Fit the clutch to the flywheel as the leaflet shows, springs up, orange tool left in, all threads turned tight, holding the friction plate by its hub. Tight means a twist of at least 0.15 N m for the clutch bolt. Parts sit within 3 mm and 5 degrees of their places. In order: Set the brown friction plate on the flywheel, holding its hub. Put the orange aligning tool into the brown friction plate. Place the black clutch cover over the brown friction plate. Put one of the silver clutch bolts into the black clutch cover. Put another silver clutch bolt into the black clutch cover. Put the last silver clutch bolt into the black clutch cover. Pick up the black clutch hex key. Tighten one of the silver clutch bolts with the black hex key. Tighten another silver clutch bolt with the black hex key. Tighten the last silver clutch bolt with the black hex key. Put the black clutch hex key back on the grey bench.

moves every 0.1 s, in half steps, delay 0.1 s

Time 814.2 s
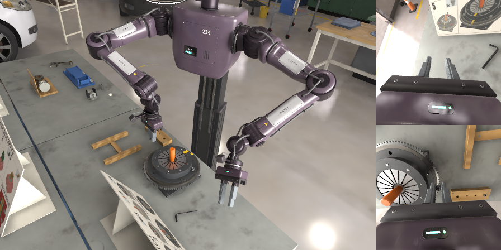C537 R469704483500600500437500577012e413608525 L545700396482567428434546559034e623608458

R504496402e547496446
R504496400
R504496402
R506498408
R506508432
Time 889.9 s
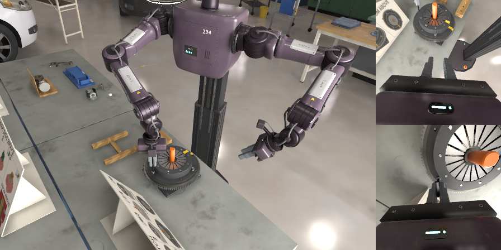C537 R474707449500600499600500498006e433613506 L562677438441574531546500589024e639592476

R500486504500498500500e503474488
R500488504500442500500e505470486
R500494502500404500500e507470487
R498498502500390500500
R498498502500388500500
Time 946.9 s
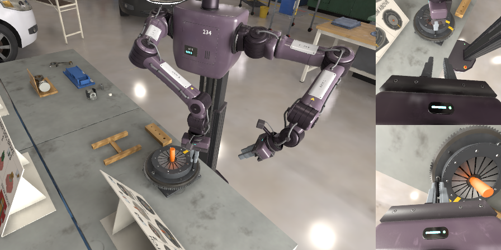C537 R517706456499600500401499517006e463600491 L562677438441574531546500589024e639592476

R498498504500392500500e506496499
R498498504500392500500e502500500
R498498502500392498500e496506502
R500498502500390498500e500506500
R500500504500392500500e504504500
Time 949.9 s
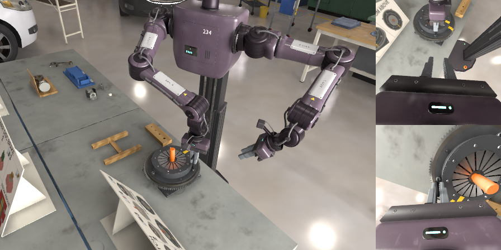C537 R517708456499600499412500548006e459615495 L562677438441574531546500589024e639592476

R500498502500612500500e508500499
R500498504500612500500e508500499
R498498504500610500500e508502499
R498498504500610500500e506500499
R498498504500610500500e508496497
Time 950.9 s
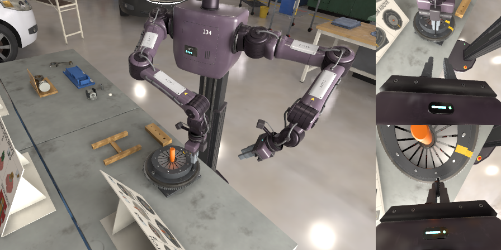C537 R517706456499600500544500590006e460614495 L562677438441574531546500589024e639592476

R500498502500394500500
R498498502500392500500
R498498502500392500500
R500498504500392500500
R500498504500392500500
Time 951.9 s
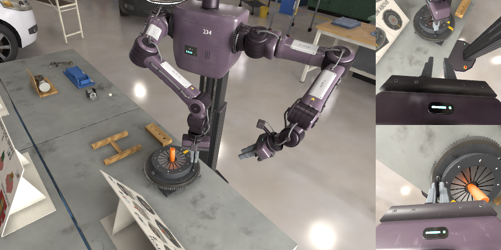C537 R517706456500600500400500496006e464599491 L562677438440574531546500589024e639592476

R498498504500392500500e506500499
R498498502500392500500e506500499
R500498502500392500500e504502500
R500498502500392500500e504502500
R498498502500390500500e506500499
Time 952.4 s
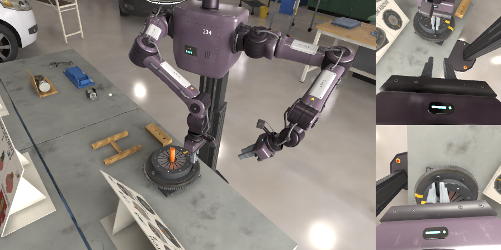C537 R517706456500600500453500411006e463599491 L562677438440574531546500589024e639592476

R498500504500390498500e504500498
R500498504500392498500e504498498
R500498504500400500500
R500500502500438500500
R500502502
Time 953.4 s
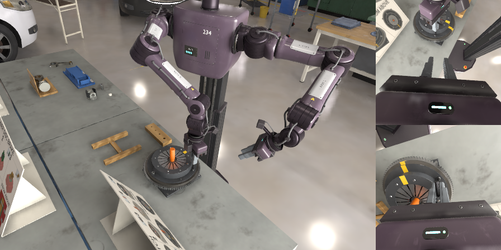C537 R517708456501600500550500414006e465597490 L562677438441574531546500589024e639592476

R500498504500546500500e492534503
R500498504500592500500
R498498504500606500500
R498500504500608498500
R498500504500608500500
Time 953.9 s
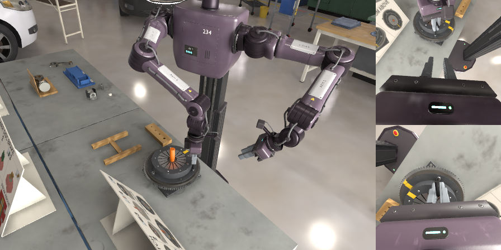C537 R517708456500600500487500401006e462604492 L562677438441574531546500589024e639592476

R500500504500608500500
R500500504500606500500
R500500504500608500500
R500500504500608500500
R498500504500608500500e504518504
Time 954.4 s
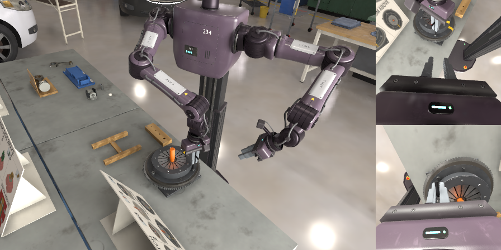C537 R517708456500600500408500461006e460613494 L562677438441574531546500589024e639592476

R498500504500608500500e506500499
R500500504500608500500e510498497
R500498504500606502500e510500499
R500498504500608502500e510500499
R498498504500608500500e506498499
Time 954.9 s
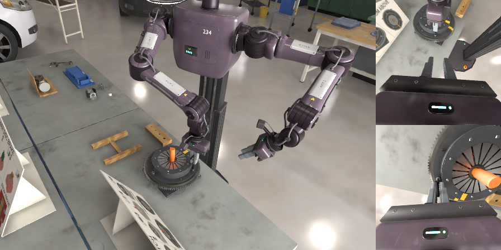C537 R517708456499600500420499560006e460615495 L562677438441574531546500589024e639592476

R498498504500608500500e506498499
R498498504500608500500e506498499
R500498504500606500500e510502499
R500500504500606500500e508500499
R500500504500608500500e508500499
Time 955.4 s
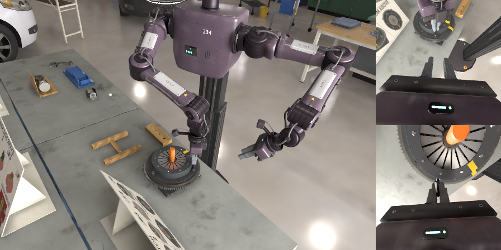C537 R517708456499600500501500600006e460615495 L562677438440574531546500589024e639592476

R498498504500608500500e508502499
R498498504502602500500e508496497
R498498504502578500500
R498498504500550500500e506502499
R498498504500538500500
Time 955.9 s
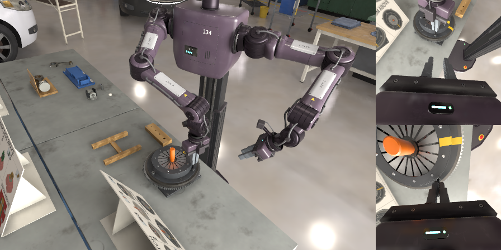C537 R517708456499600501583500555006e460615495 L562677438441574531546500589024e639592476

R500498504500536500500e506498499
R500498504500536500500e506492497
R498498502498534500500
R498498502498522502500
hold
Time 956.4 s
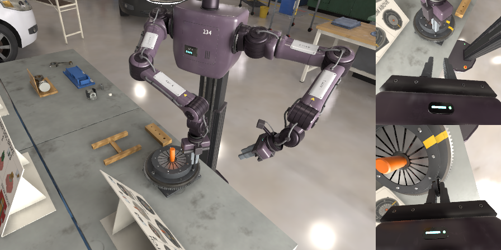C537 R518708456500600501596499526007e460615495 L562677438440574531546500589024e639592476

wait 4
R496498502
hold
hold
R496498502500486500500
R496498502500470500500
R498498504498464502500
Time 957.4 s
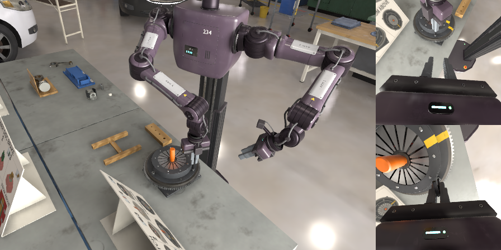C537 R517708456501600502594499533006e460615495 L562677438440574531546500589024e639592476

R498498504498466502500
R498492504500478502500
R498484504
R498472504
R500460504500498500500e499474494
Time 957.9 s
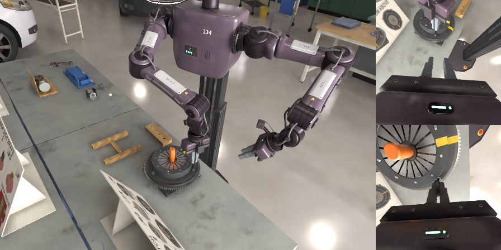C537 R517706456499600501586500551006e460613494 L562677438441574531546500589024e639592476

R500452504498490496500e487458493
R502450504495480492500e476452494
R501458506489456485500
R501470508484434481500
R501476508476422478500
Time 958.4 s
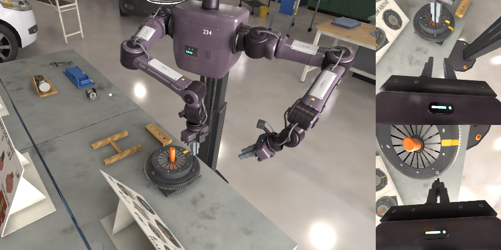C537 R518694456508600495570498571006e453603494 L562677438440574531546500589024e639592476

R501478508470418477500
R501478508466418479500
R503478510461418483500
R503478510455420484500
R503476508451422486500 L498498504
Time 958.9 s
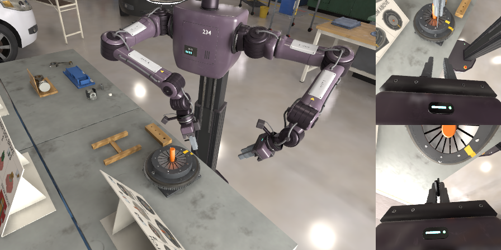C537 R518688458535592481500520598006e433599502 L561677438440574531546500589024e639592476

R501476510445426489500 L487498509
R499476510441428491500 L475498516
R499476510440434495500e465490533 L452498526
R499478510442444497500e474492528 L433498534
R499482508456460496500 L422500542
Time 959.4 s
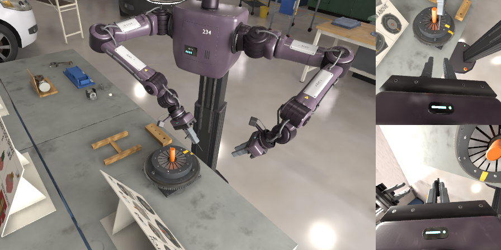C537 R519682460559574468447565554006e419596514 L554677442441574531547500588024e639593475

R500488504472474498500 L416500545
R502494504486488499500 L418500543
L426502540
R500500504 L437506533
L449510528
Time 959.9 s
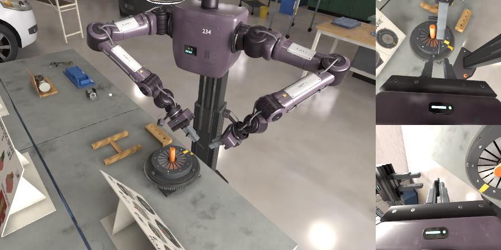C537 R519680460565567465441574532006e416596517 L532678453441574531547500588024e635597469

L462514523
L472518518e482510478
L479520512
L483518509
L489514509
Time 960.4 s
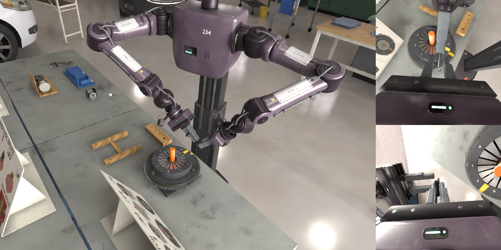C537 R519680461565567465441574532006e416596517 L523683458441574531547500589024e630601463

L493508507500500500476
hold
L498500504
hold
hold
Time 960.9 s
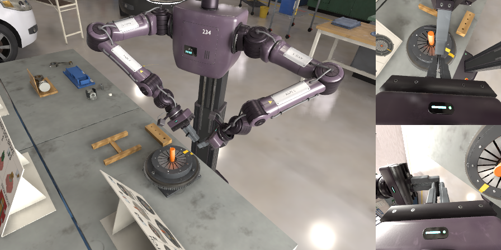C537 R519680460565567465441574533006e416596517 L522685459441574531547500589007e628603462

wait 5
R502500504
R502500504500498500500
hold
hold
R502498504500500500520
hold
hold
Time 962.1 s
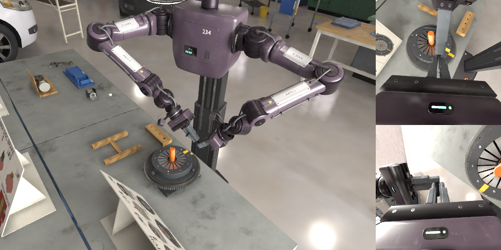C537 R519680461565567465441574532006e416596517 L522685459441574532547500589006e628603462

hold
L498498502
R498500502
hold
hold
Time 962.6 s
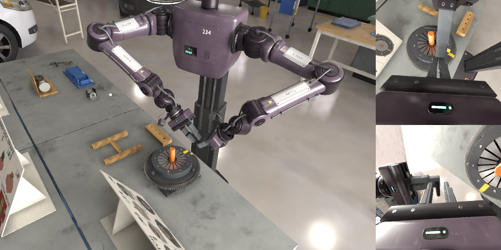C537 R519680461565567465441574532026e416596517 L522685458441574531547500589006e628603462

R496496504
R489488507
R479478512
R466466519
R456458526e470464544 L498500500498498498500
R447460530 L499502494499496494500
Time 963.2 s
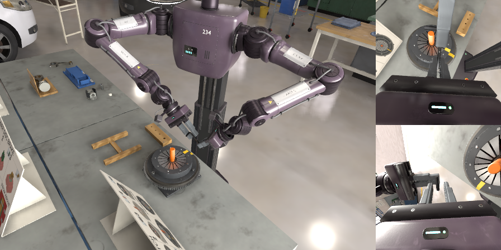C537 R515676463565568465441574532026e412593522 L522685458441574531547500589006e628603462

R437470535 L498512478502490482500
R427480538 L494524451501478466500
R418488541 L492536427500466452500
R410496545e467502606 L491542411497458444500
R410498547e474518614 L492544405493452441500
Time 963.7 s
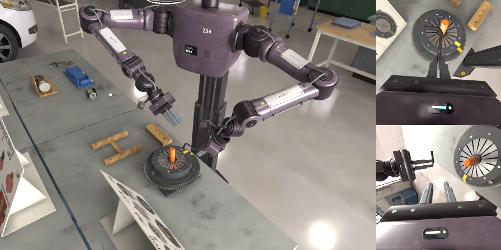C537 R497668473565567465441574532026e402586543 L521690448456587523530490595006e619606454

R412498547e487524611 L494544407489452445500
R428500540e495510584 L495548419486458455500
R451500528 L498556434487468465500
R477500514 L499564446490478477500
R494500505 L500574458493488487500
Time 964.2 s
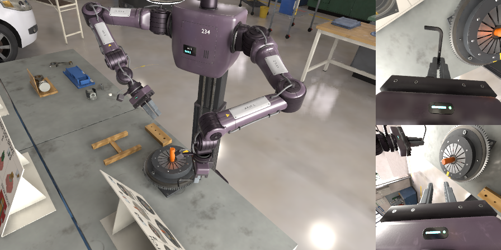C537 R475668484565567465441574532026e399589570 L519704424494600503486496599006e589611442

L501580470
R502498500 L500580478498498500500
L500574482
L499564486
L499550490
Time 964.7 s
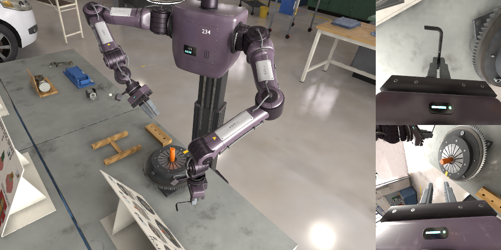C537 R474668484565567465441574532026e399590571 L518724415500600500479500598006e576620444

L501538494
L502528498
L502520502
L502514502
L502510502
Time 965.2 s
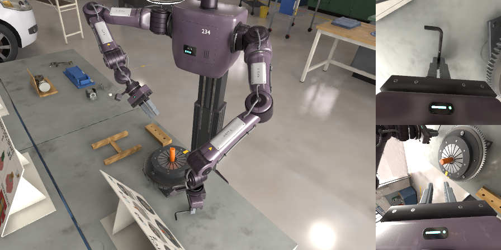C537 R474668484565567465441574532026e399589571 L517736413500600500480500598006e570626446

L502504502
hold
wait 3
R504500500 L504498500
hold
hold
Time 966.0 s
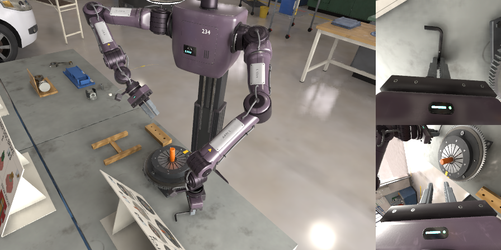C537 R474668484565567465441574532026e399590571 L517738413500600500480500598006e569626447

hold
L502496502500500500520
hold
hold
hold
hold
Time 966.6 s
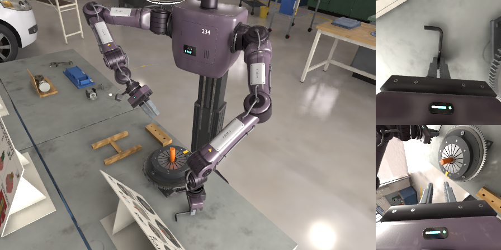C537 R474668484565567465441574532026e399590571 L517737413500600500480500598008e569626447

hold
L504494502
L504486502
L502472502
L500454502
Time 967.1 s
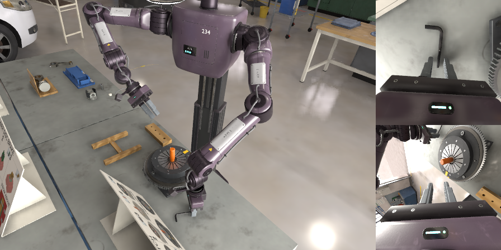C537 R474668484565567465441574532026e399590571 L518736413500600500480500598026e570626446

L502436502e519466484
L502418502
L504410502
L502410502
L502424502
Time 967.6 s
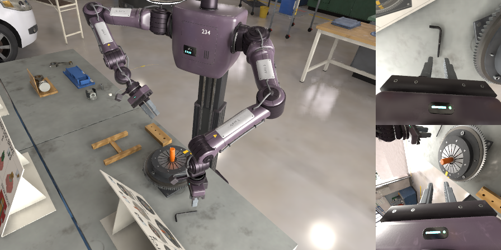C537 R474668484565567465441574532026e399590571 L517720413500600499480500598026e578617442

L502448502
L502472502
L502488502
hold
hold
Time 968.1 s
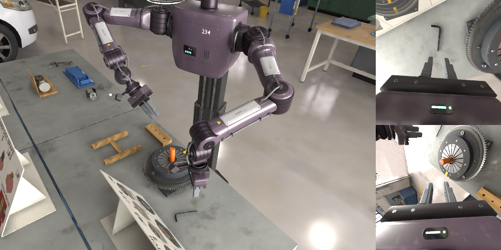C537 R474668484565567465441574532026e399590571 L518705413500600500480500598026e582612441

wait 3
L500500502
hold
L502500502
hold
hold
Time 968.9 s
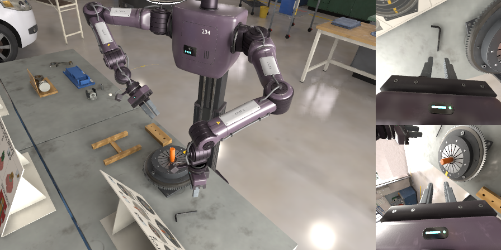C537 R475668484565567465441574532026e399590571 L517705413500600500480500598026e581612441

hold
hold
hold
hold
hold
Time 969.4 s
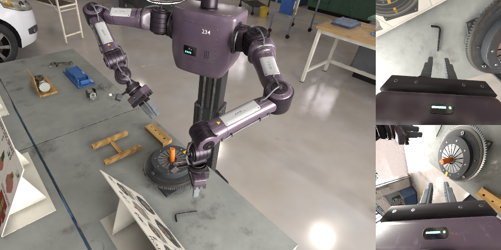C537 R475668484565567465441574532026e399590571 L517705413500600500480500598026e581612441

hold
hold
hold
hold
hold
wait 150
done
